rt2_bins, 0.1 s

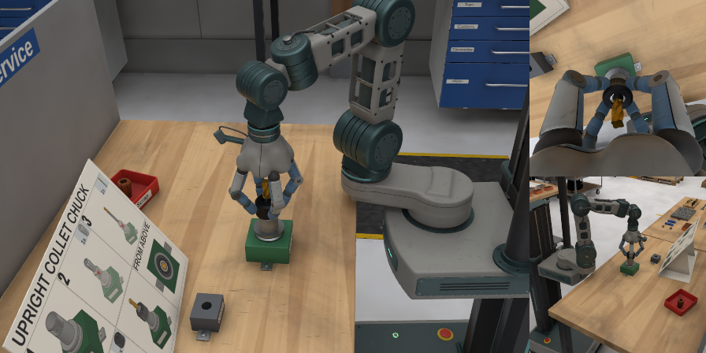R 433 109 123, 1 0 -100, -94 -35 -1, 43, tips 0 -31 156, 31 0 156, 0 31 157, -31 0 157. Base. Camera 381 1015 834, 5 -81 -58, -100 -2 -5

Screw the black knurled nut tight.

0 128 128 128 128 128 98 211 128 128 128 128 128 128 128 128 128 128 128 128 128 128 128
